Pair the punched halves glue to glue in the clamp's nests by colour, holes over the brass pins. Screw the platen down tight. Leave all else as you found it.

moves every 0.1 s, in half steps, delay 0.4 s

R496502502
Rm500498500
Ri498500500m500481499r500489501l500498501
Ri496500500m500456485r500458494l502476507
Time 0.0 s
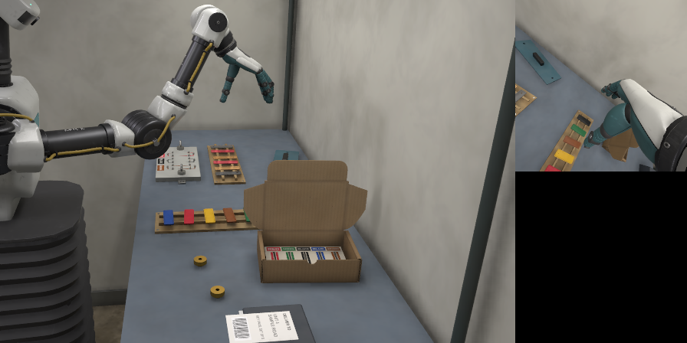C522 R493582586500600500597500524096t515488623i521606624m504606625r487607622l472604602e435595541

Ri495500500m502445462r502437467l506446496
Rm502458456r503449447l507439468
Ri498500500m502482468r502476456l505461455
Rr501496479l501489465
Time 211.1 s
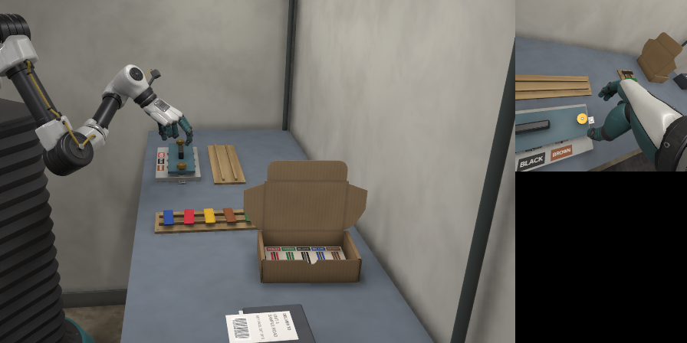C522 R439626631516595528591497459072t515503624i524590625m506590625r490540565l478539559e383616558

hold
hold
hold
hold
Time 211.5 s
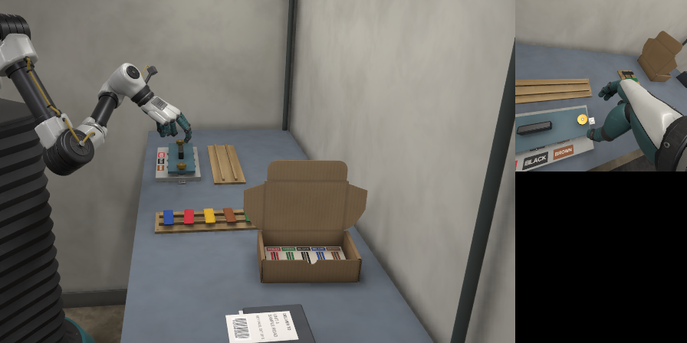C522 R439625632516594529591498459073t515503624i524590625m506591625r490540566l479539559e384615557

hold
hold
hold
hold
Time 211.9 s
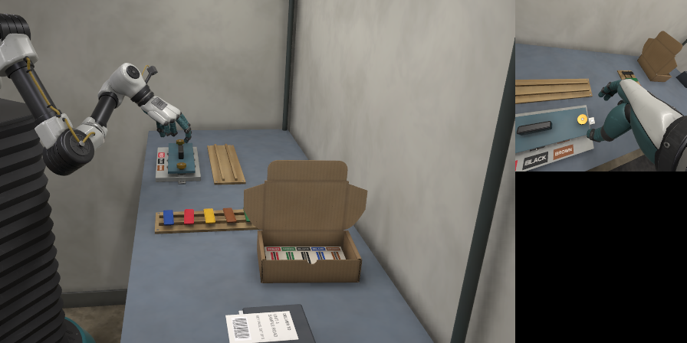C522 R439625631516594529591498459073t515503624i524590625m506591625r490540566l479539559e384616557

hold
hold
hold
hold
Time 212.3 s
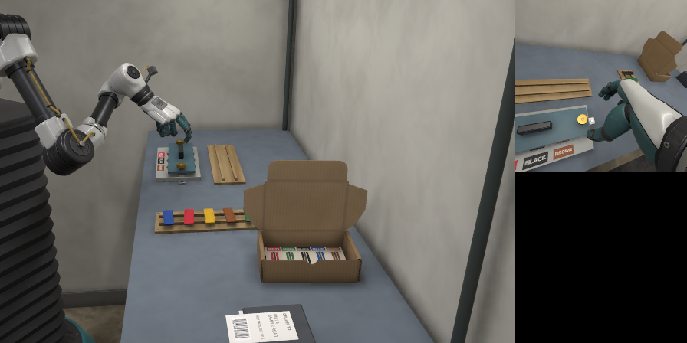C522 R439625631516594529591498459073t515503624i524590625m506591625r490540566l479539559e384616557

done
